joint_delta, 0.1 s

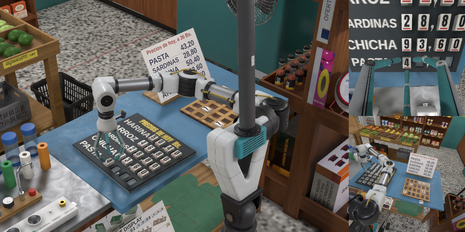R joints 94 -4 -82 64 -97 96 98, 546 197 49, 0 0 -100, -87 50 0, 41, tips 0 -26 199, 23 13 200, -23 14 200. Torso joints 255. Base. Camera -830 1106 1383, 60 -56 -57, -67 -74 1

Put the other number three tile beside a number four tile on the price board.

R502573505583513512447500t500500500i500500500m500500500 B500500500
